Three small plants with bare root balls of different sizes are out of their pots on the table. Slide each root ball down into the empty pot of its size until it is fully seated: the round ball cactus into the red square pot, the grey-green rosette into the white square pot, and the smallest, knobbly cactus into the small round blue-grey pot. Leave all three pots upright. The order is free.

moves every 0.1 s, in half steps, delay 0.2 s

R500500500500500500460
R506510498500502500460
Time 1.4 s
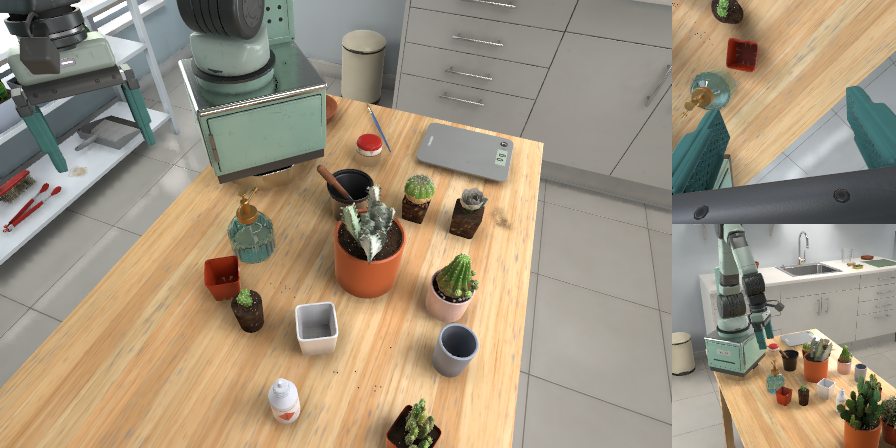C549 R429587355507598483417497445094e446484429

R515524494499504498460
R528542488500510494460
R539558482499516490464
R550572477501522487500
R555580475500526484500
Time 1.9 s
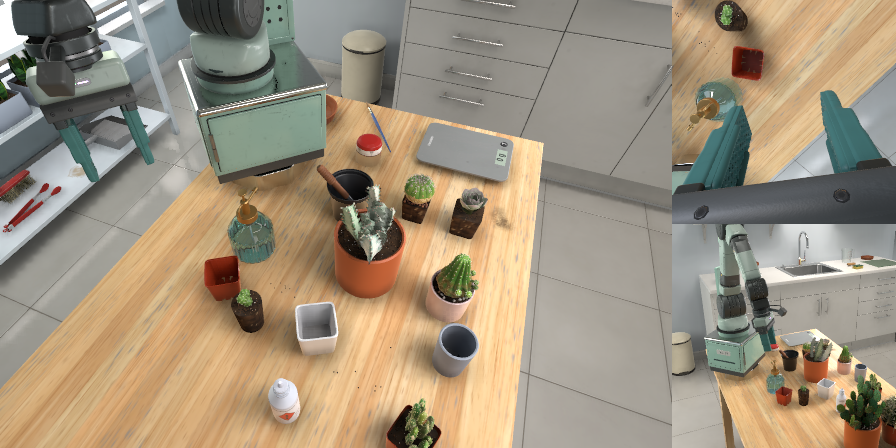C549 R434596353510598483413500451042e445485423

R559584474497530482500
R555580473497532482500
R556580471495532483500
R556580471493530483500
R553578472494526485500
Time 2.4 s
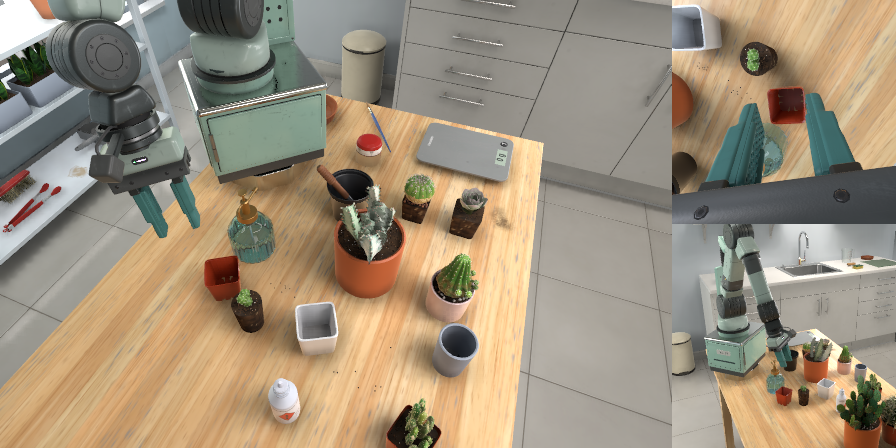C549 R448616346519596478404513474035e442491407

R547570473494522487500
R539554477496516491500
R528536482496510493500
R516520490
R505508495
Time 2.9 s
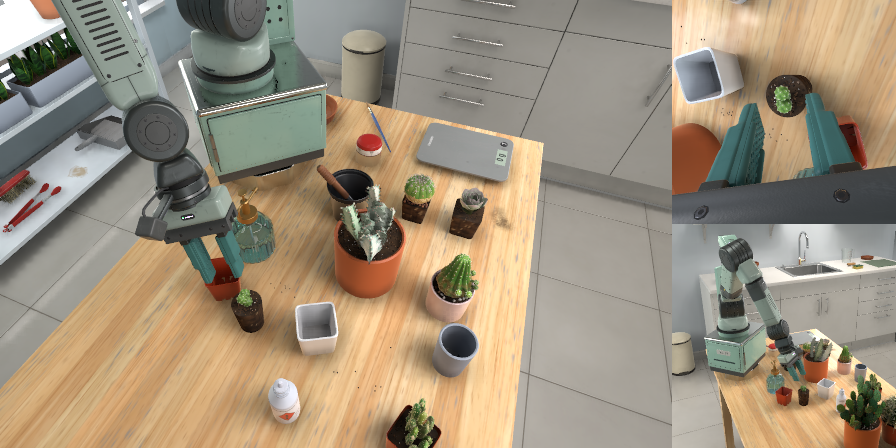C549 R461635340525592470403524493035e422509387

hold
hold
R500502500500500500497
R502514501e493514489
R505530503500500500497e480530478
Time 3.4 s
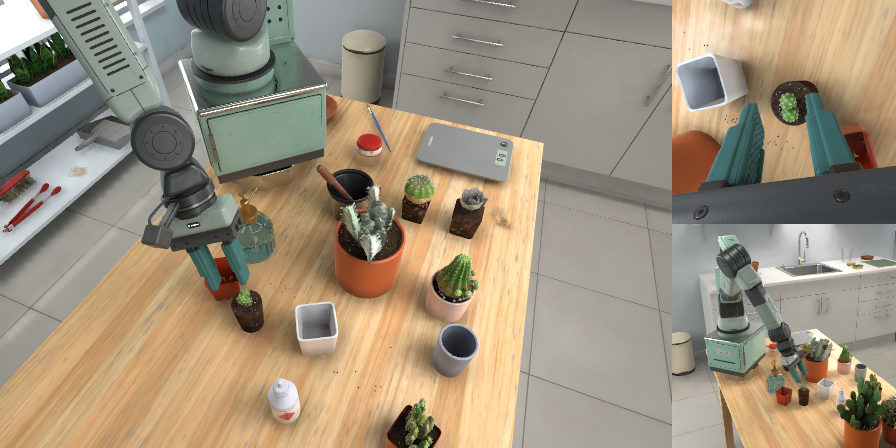C549 R462636339525592469403524493035e420511386

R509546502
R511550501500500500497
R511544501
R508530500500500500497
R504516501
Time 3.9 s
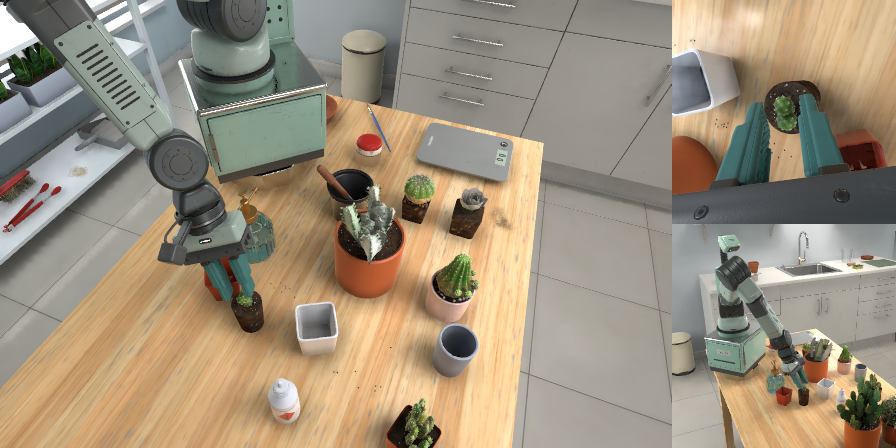C549 R464646340525592469403524493026e414520380

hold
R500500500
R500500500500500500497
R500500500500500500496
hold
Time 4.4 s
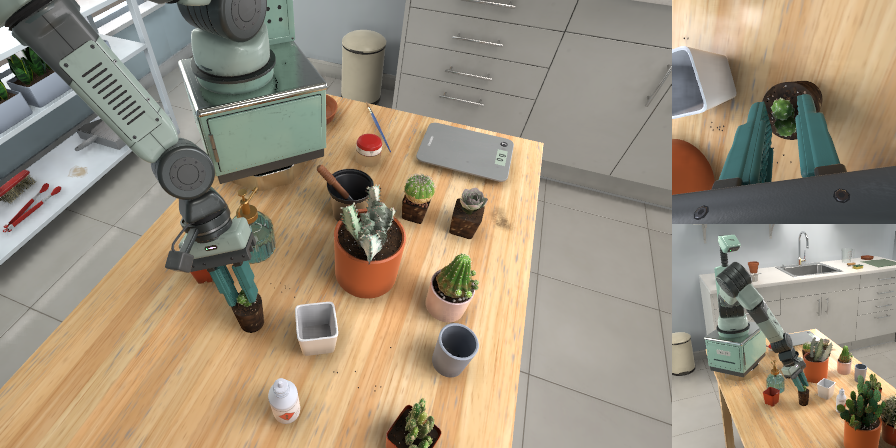C549 R465649340525592469403524493020e412525377

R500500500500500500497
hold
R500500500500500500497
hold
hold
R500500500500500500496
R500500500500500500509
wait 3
